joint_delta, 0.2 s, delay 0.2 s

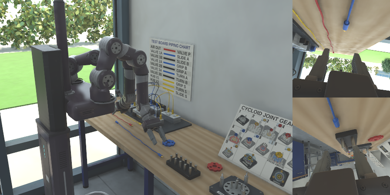R joints 0 19 85 75 -85 51 -2, 289 -361 829, -6 -77 -64, 100 -8 1, 50. L joints -41 71 -3 114 -54 49 1, 327 139 827, 5 77 -64, -100 7 1, 51. Torso joints 739. Base. Camera -572 -1418 1517, 56 77 -31, 81 -59 1

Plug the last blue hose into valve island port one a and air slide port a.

R499534503470496499508467 L500522503479498498502466 B500500500
